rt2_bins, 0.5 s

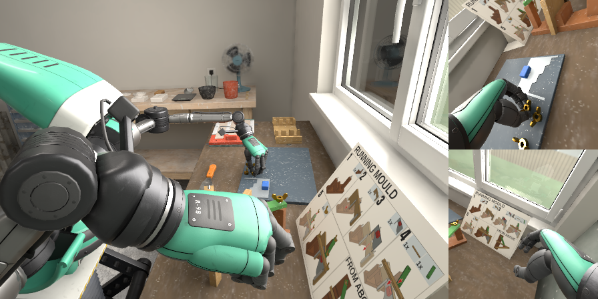R 449 -350 1168, 12 35 -93, 99 0 13, 36, tips 15 21 124, 24 72 125, 6 72 126, -10 41 66, -22 39 60. L 550 389 877, 0 0 -100, -60 80 0, 9, tips 14 -33 125, 24 -59 126, 6 -56 125, -10 -40 60, -21 -40 54. Base. Camera 437 -600 1413, 0 92 -40, 100 -2 -6

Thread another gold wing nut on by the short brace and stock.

0 128 128 128 128 128 128 159 128 128 128 128 128 128 128 128 128 128 128 128 128 128 128 127 128 155 128 128 128 255 128 128 128 128 128 128 128 128 128 128 126 126 128 128 127 128 128 128
